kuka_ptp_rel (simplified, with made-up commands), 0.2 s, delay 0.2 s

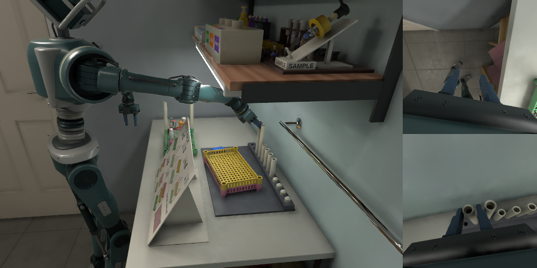R joints 78 27 -101 46 45 -47 -105, 734 -358 174, 63 -37 -68, -50 -87 1, 30. L joints 32 62 -64 118 -125 78 98, 331 270 62, 0 0 -100, 70 -71 0, 46. Torso joints 501. Base. Camera -150 -1090 670, 53 73 -44, 81 -59 0

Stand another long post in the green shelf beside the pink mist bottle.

R: PTP_REL {A1 0.04, A2 0.13, A3 0.00, A4 0.18, A5 -0.02, A6 -0.04, A7 0.03}
